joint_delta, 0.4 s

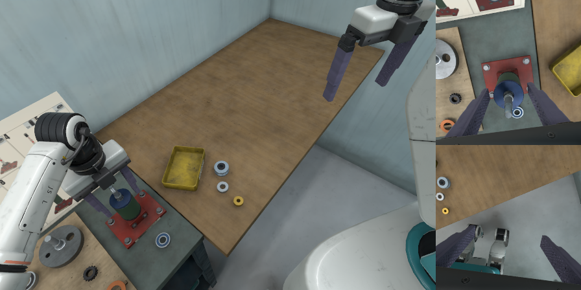R joints 151 27 -122 87 -39 97 -133, 410 -161 317, 0 0 -100, 0 -100 0, 128. L joints 118 72 -106 96 -80 100 -126, 432 427 123, 0 0 -100, 50 -87 0, 74. Torso joints 306. Base. Camera 95 249 658, 61 -16 -78, -31 -95 -6

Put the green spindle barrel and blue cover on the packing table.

R500500500501500499500500 L474508504511488479502460 B500500500
